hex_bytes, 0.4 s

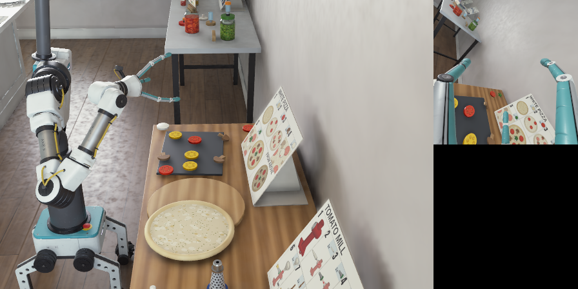R -196 751 1795, 65 11 75, 74 -32 -60, 175, tips 0 -96 200, 83 48 200, -83 48 200. Base. Camera 1066, 0 50 86, 100 0 0

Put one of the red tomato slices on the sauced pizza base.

7F48197ED8037FF8030008008008008008008008008008007BD885800
